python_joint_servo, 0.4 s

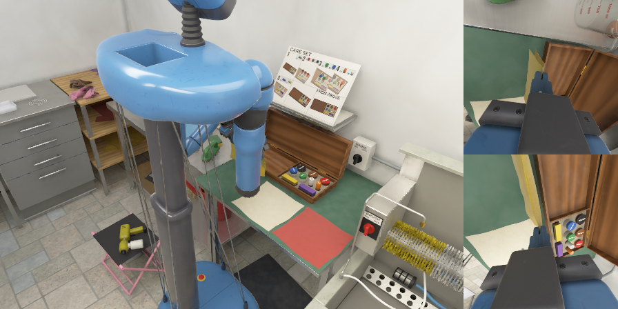R joints -44 6 111 -14 -102 -51, 424 46 1023, 34 0 -94, 94 0 34, 2. L joints 6 -10 129 2 -99 85, 422 244 1024, 34 0 -94, 94 0 34, 2. Torso joints 816. Base. Camera -586 -886 1949, 55 62 -56, 75 -66 0
right.servo_j([-0.773, 0.105, 1.933, -0.245, -1.782, -0.882])
right.gripper.move(0.002)
left.servo_j([0.105, -0.182, 2.246, 0.035, -1.723, 1.480])
left.gripper.move(0.002)
torso.move(0.816)
base.move(0.000, 0.000, 0.000)

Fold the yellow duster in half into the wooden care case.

right.servo_j([-0.770, 0.105, 1.934, -0.247, -1.779, -0.886])
right.gripper.move(0.000)
left.servo_j([0.106, -0.181, 2.246, 0.038, -1.716, 1.479])
left.gripper.move(0.004)
